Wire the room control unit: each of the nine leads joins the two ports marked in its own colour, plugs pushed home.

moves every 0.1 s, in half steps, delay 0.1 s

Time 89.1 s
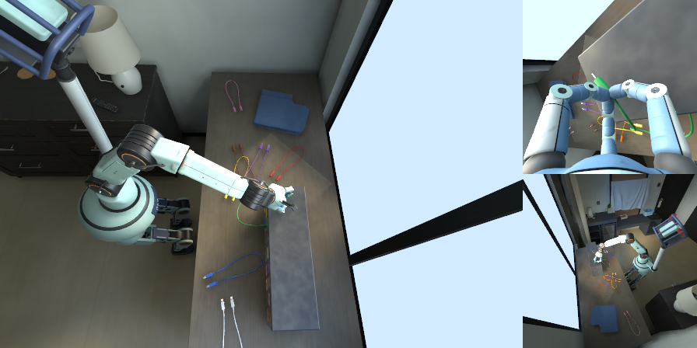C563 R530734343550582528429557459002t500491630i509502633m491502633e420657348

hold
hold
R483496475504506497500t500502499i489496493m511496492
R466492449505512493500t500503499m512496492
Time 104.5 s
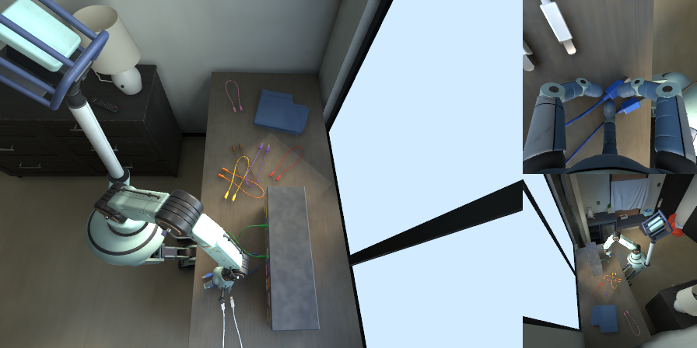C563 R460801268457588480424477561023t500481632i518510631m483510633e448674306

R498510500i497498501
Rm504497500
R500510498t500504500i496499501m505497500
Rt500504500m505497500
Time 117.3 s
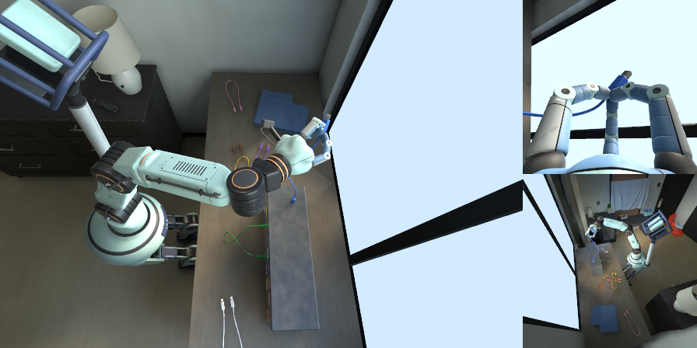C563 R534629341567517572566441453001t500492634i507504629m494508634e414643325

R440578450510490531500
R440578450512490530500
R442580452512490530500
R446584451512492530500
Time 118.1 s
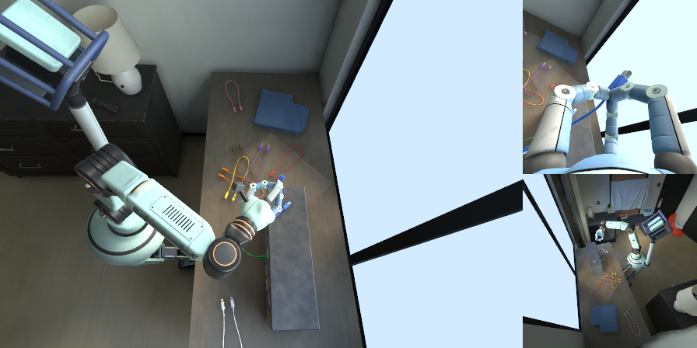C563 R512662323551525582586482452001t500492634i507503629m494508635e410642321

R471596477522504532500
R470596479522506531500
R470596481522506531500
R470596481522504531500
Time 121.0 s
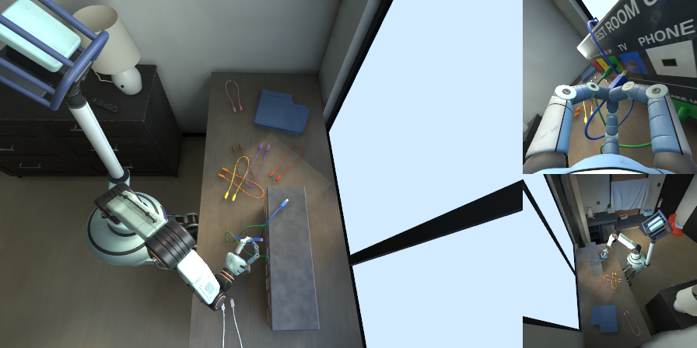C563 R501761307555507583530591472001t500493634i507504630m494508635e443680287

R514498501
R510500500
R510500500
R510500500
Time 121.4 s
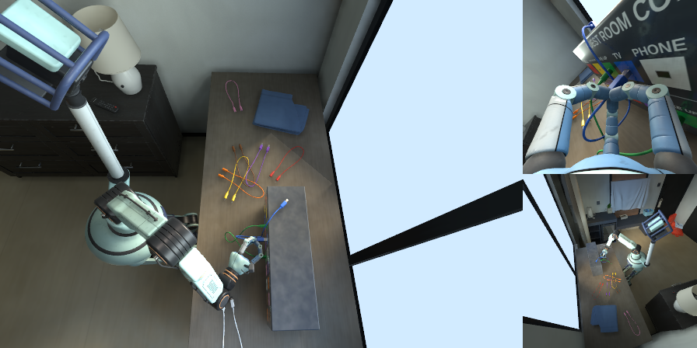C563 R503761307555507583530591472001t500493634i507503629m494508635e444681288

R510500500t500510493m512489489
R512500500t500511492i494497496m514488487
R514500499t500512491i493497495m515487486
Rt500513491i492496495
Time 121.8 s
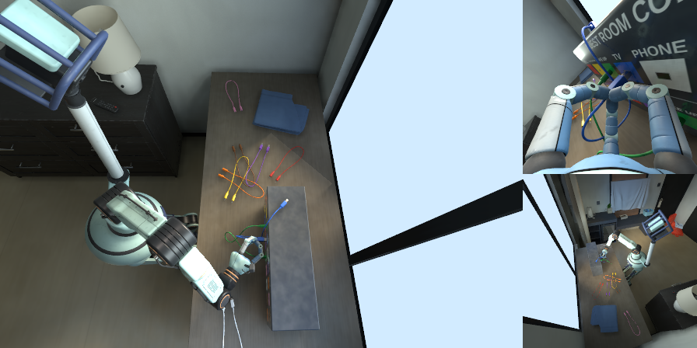C563 R504761307555507583530591472001t500492634i507503629m494507635e444681288

hold
hold
hold
hold
hold
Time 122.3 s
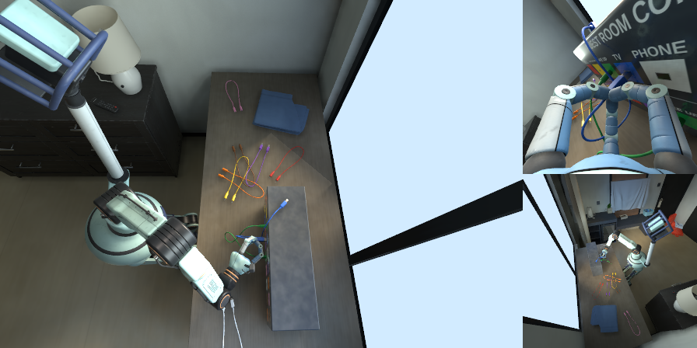C563 R504761307555507583530591472001t500492634i507503629m494507635e444681288

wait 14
R506502499
R498502498
R490500500
R484500501m515487485
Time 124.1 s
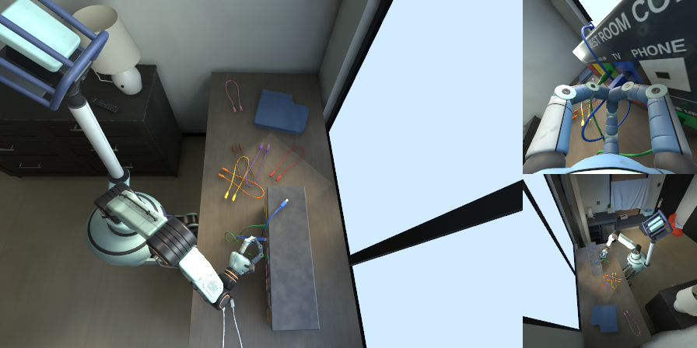C563 R503761307556507583530591472000t500493634i507503629m494508635e443681288

R488500500t500510493i495498497m512489489
hold
hold
hold
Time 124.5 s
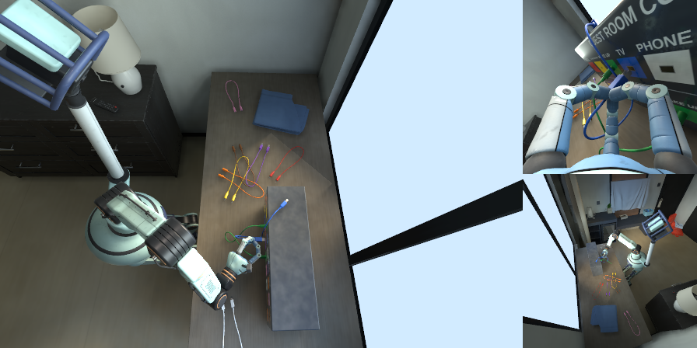C563 R501761307556507583530591472000t500493635i507503630m495508636e443680287

hold
hold
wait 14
R500500500506496501500
R500502500513494502500
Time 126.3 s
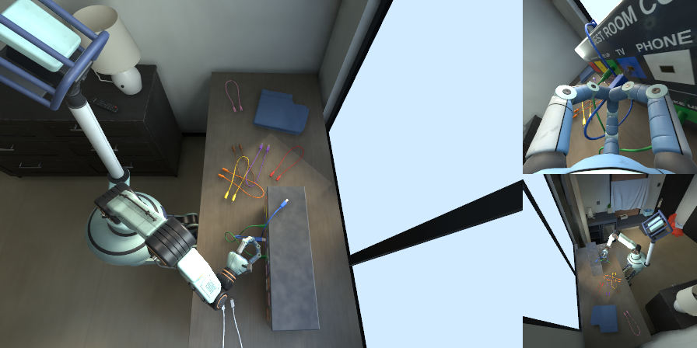C563 R501761307555506583530592474000t500493635i507503630m495508636e443681287

R500502498515492503500
R500502498515492503500
hold
hold
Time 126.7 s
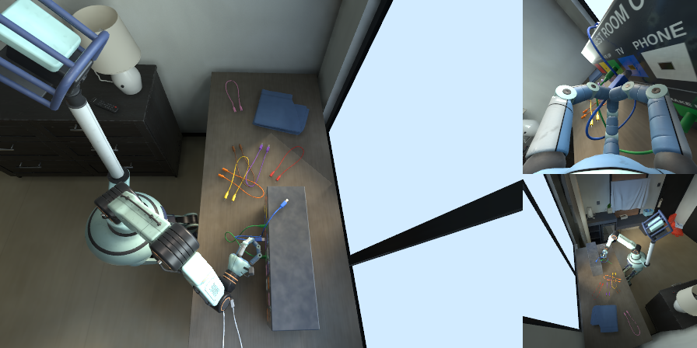C563 R501761307551499586529594484000t500493635i507503630m495508636e445685285

hold
hold
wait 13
R504500499502496502500
R506500499503494504500
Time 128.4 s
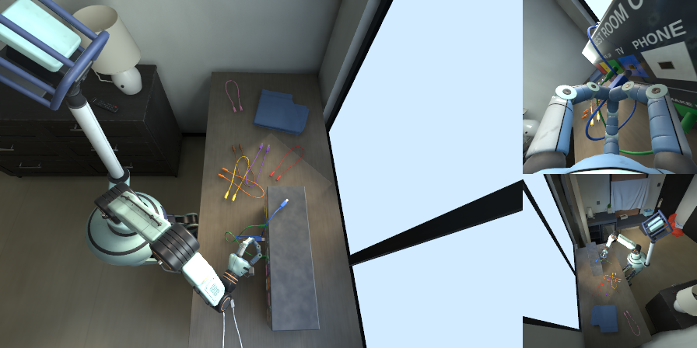C563 R501761307550499587529595485000t500493635i507503630m495508636e445686285

R508500501502496502500
R510500500
R510500500
R510500500
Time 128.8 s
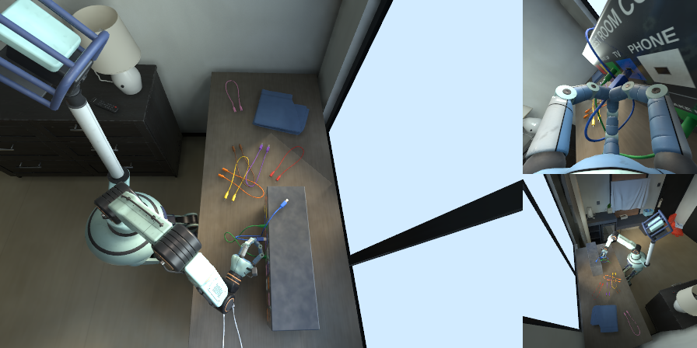C563 R503761307548498588528595486000t500493635i507503630m495508636e446687285

R510500500
R510500500
R510500500t500511492i494497496m513487488
R511500502t500512491i493497495m514487486
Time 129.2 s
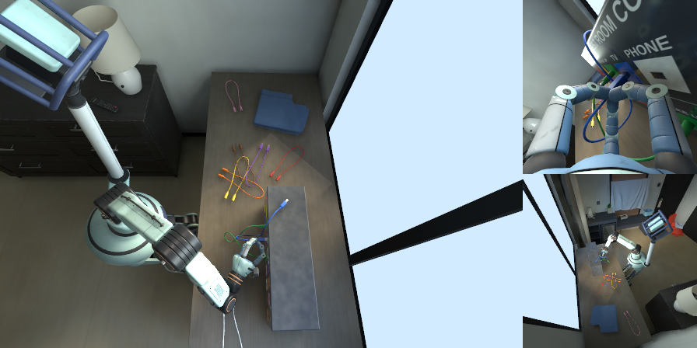C563 R504761307548498588528595486000t500493635i507503630m495508636e446688286

Ri491496494m515486485
R504500501
Rt500512490
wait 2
R506500501500506500500t500517486i486493488m521483477
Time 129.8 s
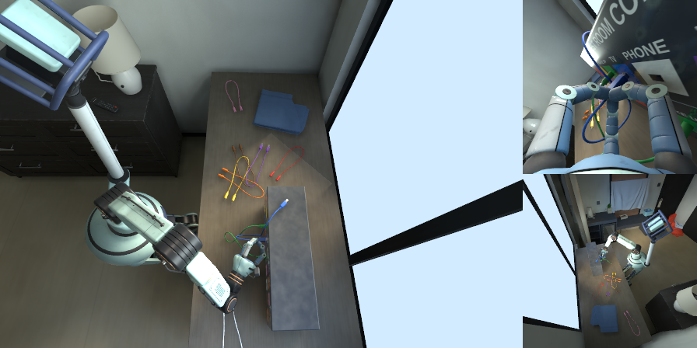C563 R505761307548498588528595486000t500493634i507503630m495508636e447688286

R510500500500510500500t500521481i481490482m525480469
R513500502500508500500i481490481m526480468
R516502501
R518502501
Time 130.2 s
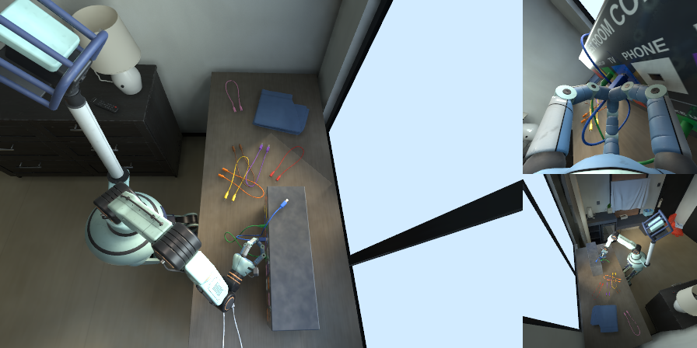C563 R505761307552498586528595485000t500493634i507503629m495508635e446687286

R521500502
R523500502
R523500502t500521481
Ri481490482
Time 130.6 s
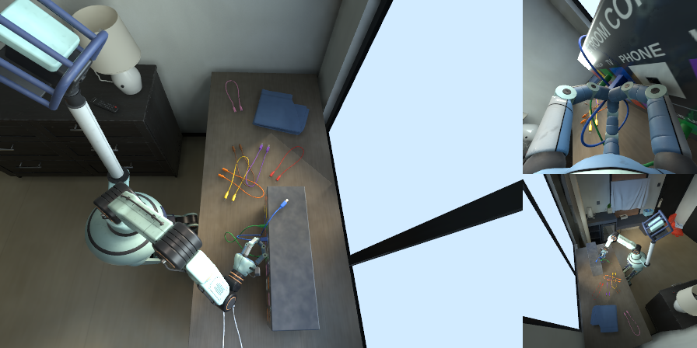C563 R507761307552498586527595485000t500493634i507503629m495508635e447687286

R518500501
R512500500
R506500499
R504500499
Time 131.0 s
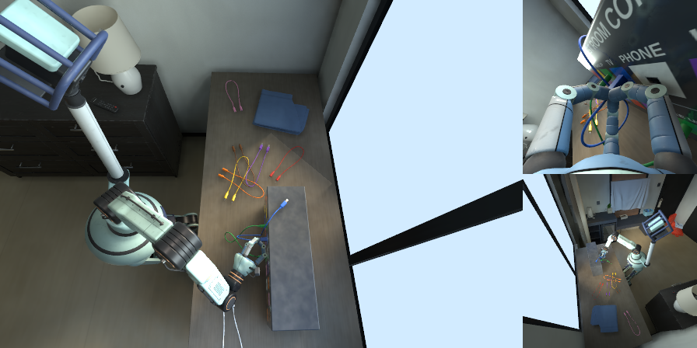C563 R506761307552498585527595485000t500493634i507503629m495508635e447687286

R502500500
R502500500
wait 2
R500500498t500519483i483491484m523482472
R496500499t500507491i493497493m511490485
Rt500492497i505504501m495499495
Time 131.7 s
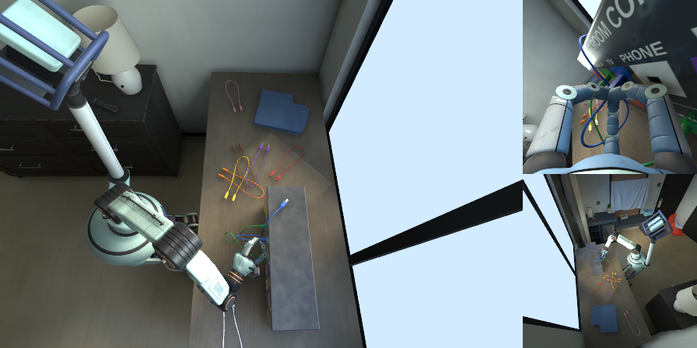C563 R506761307552498585528595485000t500493634i507503629m496509635e447687286

R496500499t500487499i510507503m488503497
R493500497t500486500m486503498
R493500497t500491501m488502500
R491500498t500498500m495500501
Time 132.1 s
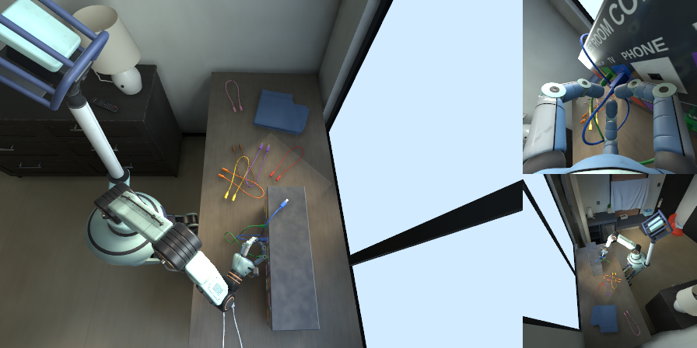C563 R505761307552498585528595485021t500481632i515509632m485511632e446687286

R487500494m499499501
R482500491
R477498486
R467490474497500505500
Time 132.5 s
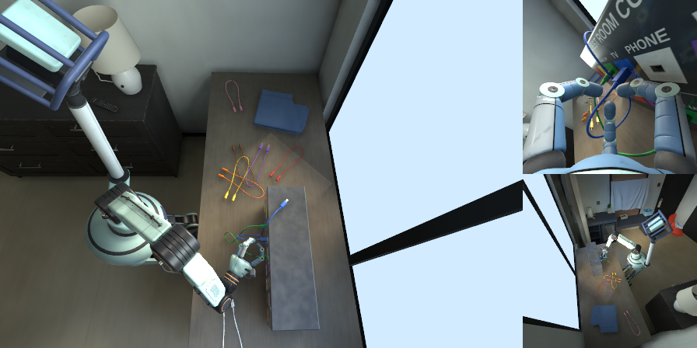C563 R502761305552498585528595485024t500480632i517510632m483510632e445686285

R457478465494502509500
R460458471489504516500
R473440485482504526500
R490434502479504530500
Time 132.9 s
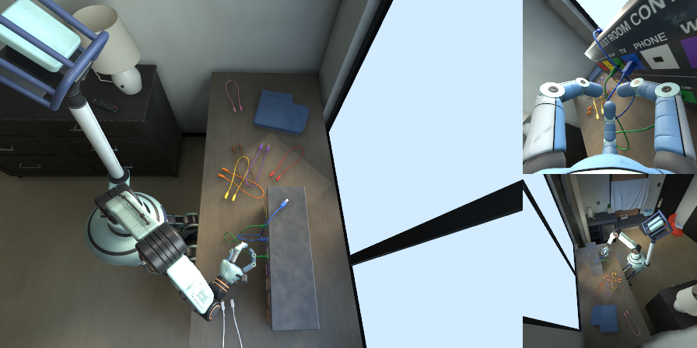C563 R494755299554509584518596478023t500480632i517510632m483510632e438678284

R506436513479504530500
R522440522479506530500
R534444530477506529500
R541448537477508529500
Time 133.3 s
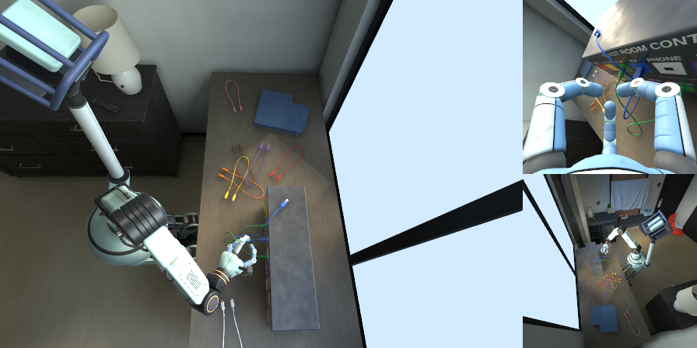C563 R496742303553534578495593463023t500480632i517510632m483510632e428658297

R548452542477508529500
R553458547477510529500
R556462551477510529500
R557468557476512527500
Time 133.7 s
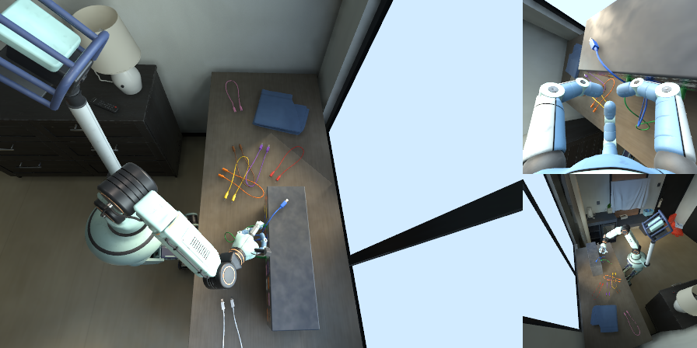C563 R508732313546560565470580447023t500480632i517510632m483510632e421648316

R560474562476514525500
R557482565478514522500
R550492562479514520500
R542508553484512515500
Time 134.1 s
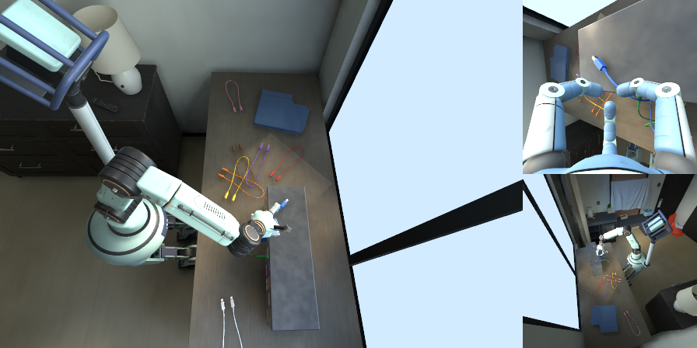C563 R519729325540576551454565439023t500480632i517510632m483510632e420646323

R530522539490508510500
R517528523
R508528511
R502518502
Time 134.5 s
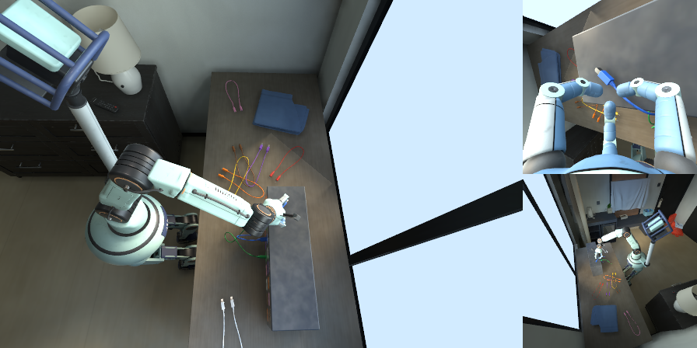C563 R525734332537582544447557438023t500480632i517510632m483510632e425649326

hold
hold
hold
R508514511500502500500
R514528520500504500500
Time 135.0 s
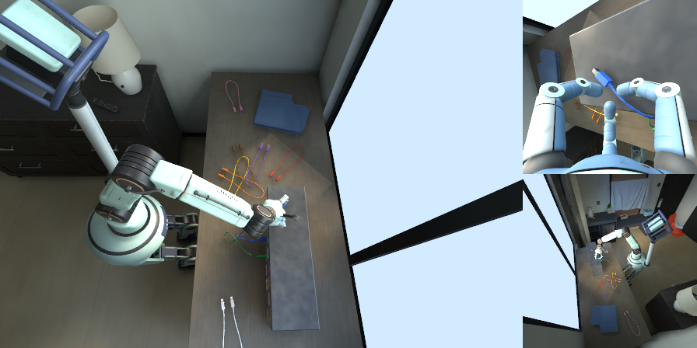C563 R525735332537582544447558438023t500480632i517510632m483510632e425649326

R514532520
R510524512
R505516505
R502510502
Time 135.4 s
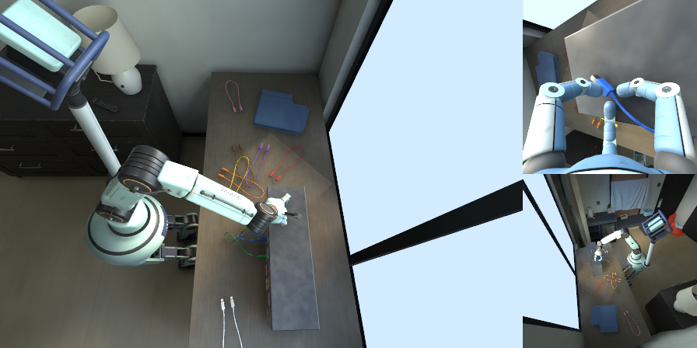C563 R528740336538582543446558439023t500480632i517510632m483510632e429651327

R500510502
Rt500505501i496499501m504499501
Rm504499501
R503510504500500500500
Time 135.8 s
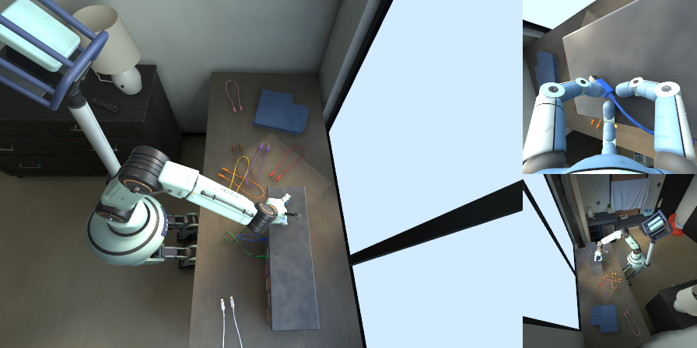C563 R527741335538582543446557439022t500481632i517508632m483508632e429651327

Rt500499500i495498500m505498500
R500510502i495497499m505498499
Ri495497500m505498500
Ri495498500m505498500
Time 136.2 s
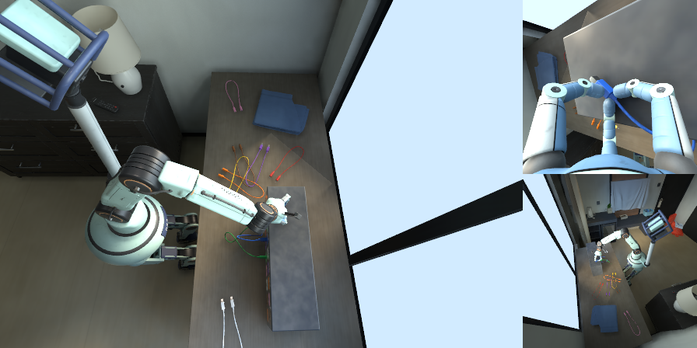C563 R527741336538582543446557439014t500482632i511506633m488506633e429651327

Ri499501500m505498500
Rt500501500i497500498m503500498
Rt500504498i494498495m506498495
Rm505498496
R500502502
R500496502
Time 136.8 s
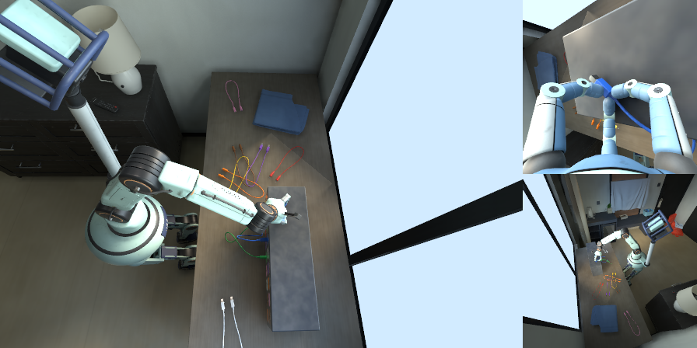C563 R528741336538582543446557439012t500482632i511505633m490505632e429651327

R502488502
R500482502t500502500i495498497m505498497
R500480500i494497497m506498497
R500480500t500502499i493497496m507498496
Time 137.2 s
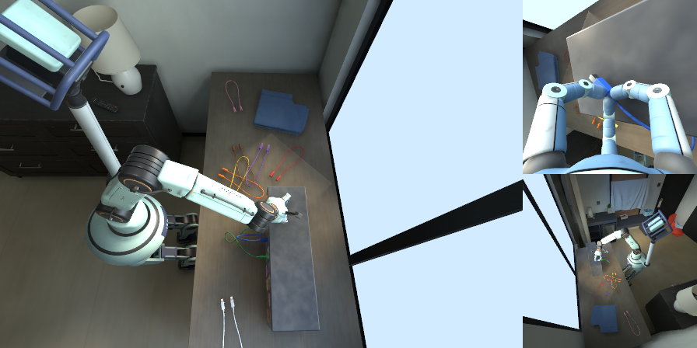C563 R528739336538582543446557438008t500485631i509504632m491504632e428651327

R500482500t500503499i492496496m508497496
R500484500t500504499i491496495m509497495
Rt500504499i490496494m510496494
Rt500504498i489495492m511496492
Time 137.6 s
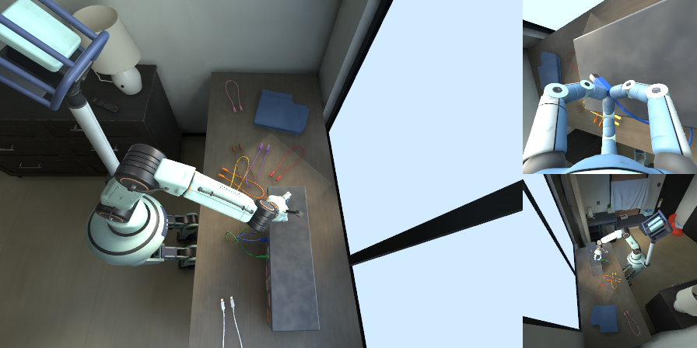C563 R528735336538582543446557439006t500487630i509504633m491503633e426650327

Rt500505498i488495491m512495491
Ri487494491m513495491
Rt500503499i487495491m513495491
Rt500502500
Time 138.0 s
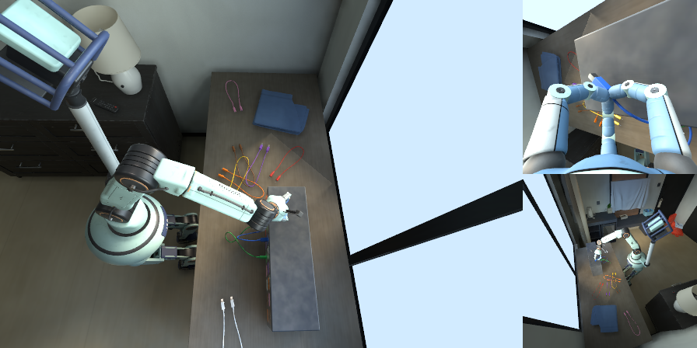C563 R528735336538582543446557439002t500491628i509502633m491502633e426650327

Rt500503500i486495491
Rt500503499m514496490
Ri486495490
hold
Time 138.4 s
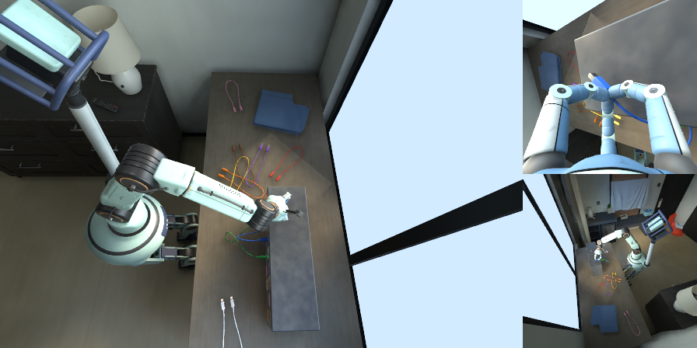C563 R528735336538582543446557439002t500491629i508502634m491501634e426650327

hold
hold
hold
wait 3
R500494498492498491500
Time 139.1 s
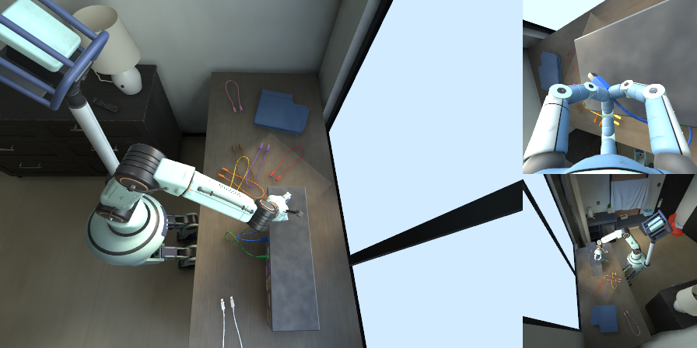C563 R528735336538582543446557439002t500491629i508502634m491501634e426650327

R502488498487494482500t500504498i485494488m516495488
R502486498481492477500t500505498
R501488496477492474500i484494488
R501492496475492472500
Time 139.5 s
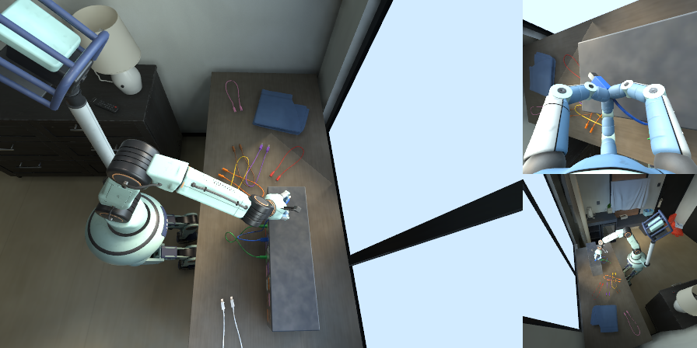C563 R528732335549580534458556429001t500492629i508502634m491501634e421646329

R504494497473492473500
R504494499471494475500
R504496499471494475500
R504494501469492477500
